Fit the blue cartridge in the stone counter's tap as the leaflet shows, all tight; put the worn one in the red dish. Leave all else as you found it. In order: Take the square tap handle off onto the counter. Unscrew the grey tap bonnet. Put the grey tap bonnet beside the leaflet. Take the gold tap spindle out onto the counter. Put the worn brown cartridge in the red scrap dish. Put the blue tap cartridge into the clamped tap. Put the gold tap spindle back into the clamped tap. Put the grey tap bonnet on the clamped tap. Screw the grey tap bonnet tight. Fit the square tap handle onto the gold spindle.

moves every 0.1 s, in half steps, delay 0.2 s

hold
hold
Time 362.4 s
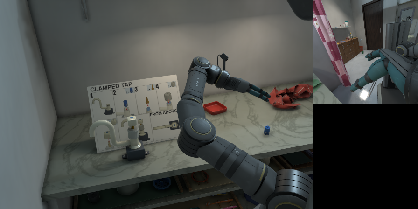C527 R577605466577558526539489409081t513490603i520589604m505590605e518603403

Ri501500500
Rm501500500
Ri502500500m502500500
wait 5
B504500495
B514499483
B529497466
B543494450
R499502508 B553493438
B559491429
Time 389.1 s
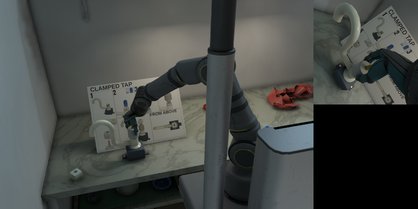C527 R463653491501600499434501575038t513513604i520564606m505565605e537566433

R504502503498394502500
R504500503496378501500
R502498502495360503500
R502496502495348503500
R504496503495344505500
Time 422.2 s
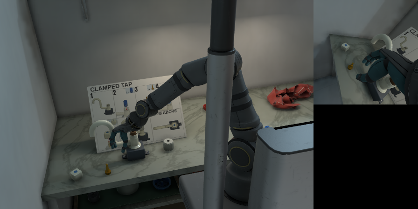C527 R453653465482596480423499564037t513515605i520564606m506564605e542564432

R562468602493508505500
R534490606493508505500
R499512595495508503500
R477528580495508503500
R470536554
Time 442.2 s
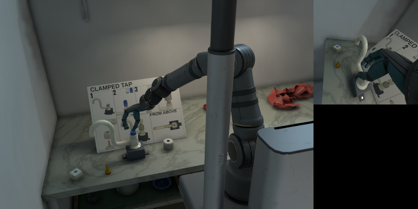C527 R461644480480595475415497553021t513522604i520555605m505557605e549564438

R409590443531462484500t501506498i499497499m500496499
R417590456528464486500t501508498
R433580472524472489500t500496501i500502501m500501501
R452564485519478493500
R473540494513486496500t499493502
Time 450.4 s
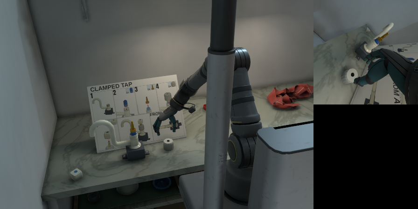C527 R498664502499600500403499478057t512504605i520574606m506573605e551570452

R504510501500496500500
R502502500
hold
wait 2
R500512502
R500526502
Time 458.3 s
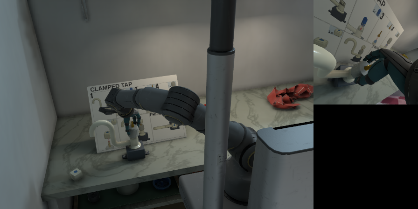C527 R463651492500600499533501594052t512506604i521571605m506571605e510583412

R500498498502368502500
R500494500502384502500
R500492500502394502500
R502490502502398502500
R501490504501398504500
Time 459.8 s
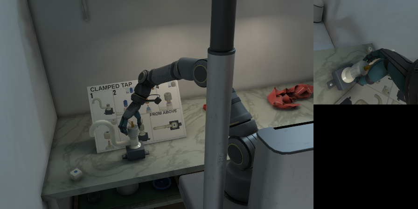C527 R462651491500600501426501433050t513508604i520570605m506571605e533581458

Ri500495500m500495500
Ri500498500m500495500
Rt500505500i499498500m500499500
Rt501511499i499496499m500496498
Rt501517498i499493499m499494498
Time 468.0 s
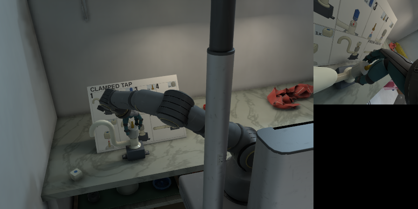C527 R463652492499600500548501588050t513507605i521570605m505570606e508585414

R501504496500342498500
R501502496500356500500
R500498498502374502500
R500494500502390502500
R500492502502398502500
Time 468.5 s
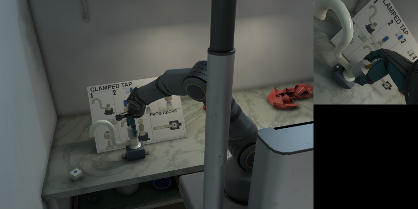C527 R463653491501600498461502592051t513507605i521571605m506571606e524571419

R501492504502400502500
R501492504502400502500
R501492504499390504500
R498492502499374504500e522526590
R498492502497358504500
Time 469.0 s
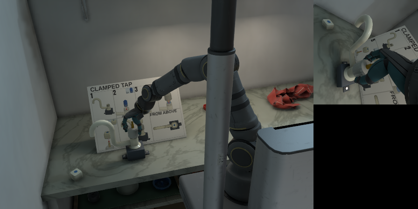C527 R464653491503600500409502541051t513507605i521571605m506571606e539567438

R498492502497346506500
R500494502495342503500
R502496502495342503500
R504498503496366501500t500505500i499495500m500495500
R505500505496410501500
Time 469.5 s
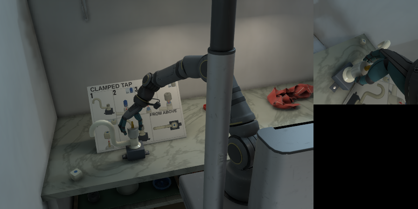C527 R463652491501600501410502457051t513507605i521571605m506571606e539574453

Rt500505500i500495500m500495500
Rt500499500i500495500m500494500
R504500501500494500500i500495500m500494500
R502500500i500495500m500499500
Rt500506500i500498500m500497499
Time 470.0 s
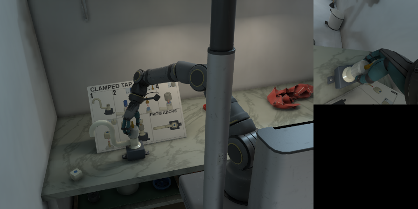C527 R463652491500600500441500419042t513509605i520565606m506564606e532586463

Rt501513499i499495499m500495498
Rt501519497i499493498m500492497
R504498503500526500500t500514498i499493499m500493498
R502498500500570500500t500510498i500495499m500494498
R502498502500614500500t500510499
R502500500500642500500i499494499
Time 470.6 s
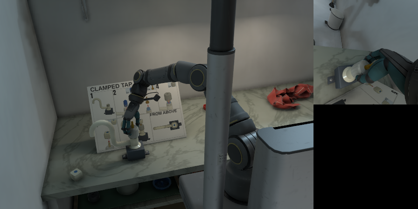C527 R463652491500600500437500422039t513512605i520564605m506564605e532586463

R504500503500654502500t501512499m499494499
R504500503500658500500t501514498
R506500503502648500500t502516497i499494499m499493498
R506500503502632500500i499493499m500492498
R504500501502614502500t502515498
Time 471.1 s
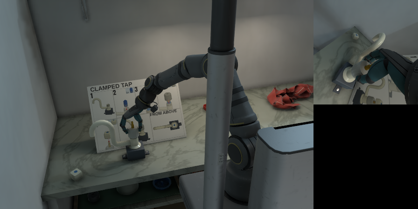C527 R463652491502600499400502503039t512512604i520563605m505564605e540571449

R502500500502604502500i499491499
R502500500502600502500
R502500500502598502500e434512408
R502500500502602500500
R502498500502618498500
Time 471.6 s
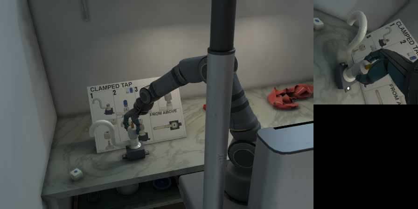C527 R463653491500600499429501571039t513513604i520564605m506564605e536566432

R502498502503636496500
R502496500505650497500
R502496500505656497500
R502498498505658497500
R500498498502648498500t500511499i499495499m500495499
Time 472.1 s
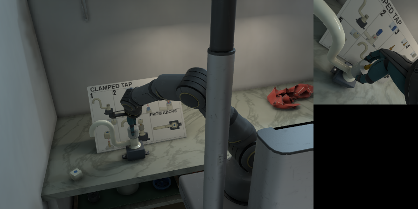C527 R463653492499600498504502600039t513512604i520563605m506563605e519574416

R501498496502606498500t500504500i500499500m500499500
Rt501500500i500501500m500501500
R500498498t502499500i500502500m500501500
R500498498498496498500t502498500i500502500m500502500
R500498500498450498500t501497500i500502500m500502500
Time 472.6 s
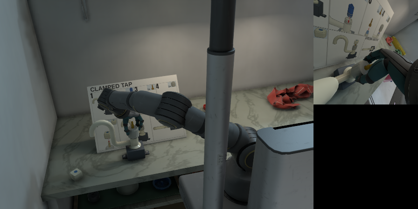C527 R464652492499600500572501569042t512511605i520565605m506565606e504591418

R500498500500404498500t500496500i500506500m500506500
R500498500500368500500t500498500i500505500
R502500500500350500500
R500502498500344500500m500501500
R500504498500346500500
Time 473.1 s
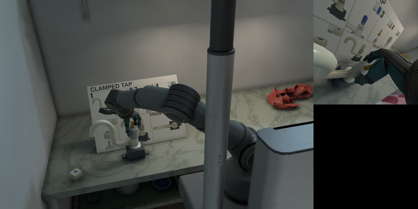C527 R463652492500600499526501597051t513507605i520571605m506571606e512580414

R501502496500362500500
R500498498502378502500t499500500
R500494500502392502500
R502492502501400504500
R501490504502404502500
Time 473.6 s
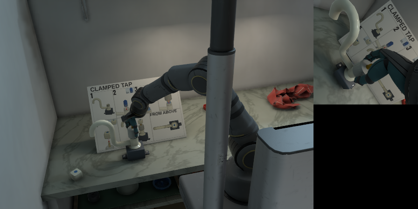C527 R463654491502600498446502584051t513507605i520571605m506571606e528568423

R501490504501404504500
R499492504500394502500
R499494504499376504500
R498494502497358504500
R498494502497348506500e491562606
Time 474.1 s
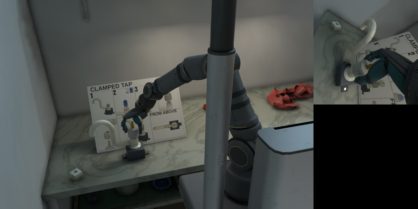C527 R463653491503600500404503526051t512507605i520571605m506571606e540568442

R500494502495342505500
R502496502495342503500
R506498503498366502500t500505500i500495500m500495500
R507500505498410502500
R506500503i500495500m500495500
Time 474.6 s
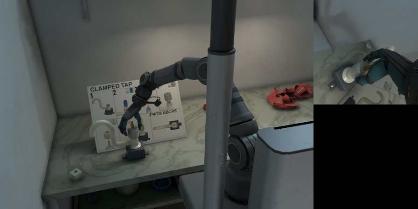C527 R462652491501600501426501433050t512508605i520570605m506570606e536582461

R504500503498482500500t500499500i500495500m500494500
R502498500i500495500m500494500
Ri500495500m500494500
Rt500506500i499498500m500498499
Rt501513499i499496499m500495498
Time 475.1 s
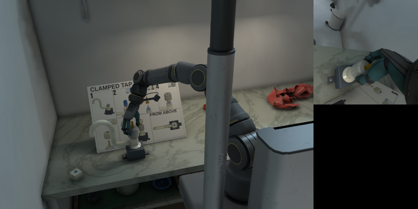C527 R463652491500600500441500419043t513509605i520564606m506564606e533587464

Rt501519497i499493498m499493497
R502500502500526500500t501516497i499492498
R502498500500570500500t501517497i499490498m499490497
R502498500500612500500
R502498502500640500500m500491498
R504500503500654500500
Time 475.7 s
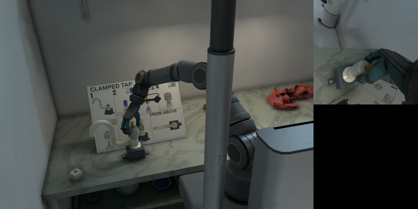C527 R463653491501600500422501437039t512511604i520563605m505563605e536581461

R504500503502658500500
R506500501502650500500
R506500501502632502500
R506500501502616502500
R504500501502604502500
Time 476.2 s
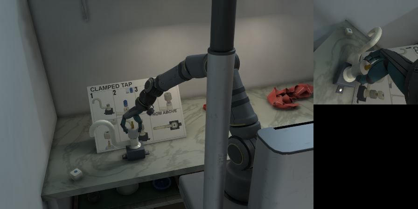C527 R463653491502600500405502530039t511512604i520563605m505563605e540568442

R502500498500600502500
R502500498500598502500e434510408
R502500500502602500500
R502498500502618498500
R502498500505636497500
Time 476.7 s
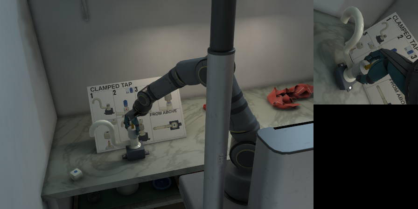C527 R463653492500600498439502579039t511512604i520564605m505563605e534567430

R502496500505650497500
R502496498505656497500
R502498498505658497500
R501498496503648496500t502512498i499494499m500494498
R501498496501606496500t501504500i500498500m500498500
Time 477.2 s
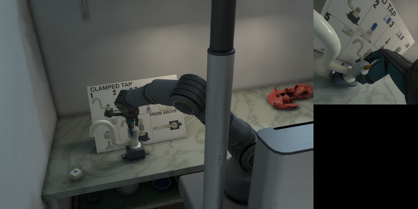C527 R464653492499600499525502597039t512511604i520563605m505563605e515577415

R499498496500560498500t501500500i500501500m500501500
Rt501499500i500502500m500502500
R500498498500498498500t501499500i500502500m500502500
R500498500500456498500t501498500i500502500m500502500
R500498500500412498500t500495500i500506500m500506500
